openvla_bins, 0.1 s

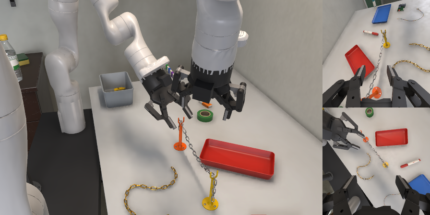R 94 0 624, 2 61 79, 92 30 -26, 85. L 51 27 835, 54 84 -7, -82 51 -26, 50. Camera 636, 0 -85 -53

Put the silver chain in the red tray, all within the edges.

128 128 128 128 128 128 255 128 131 127 129 127 126 150
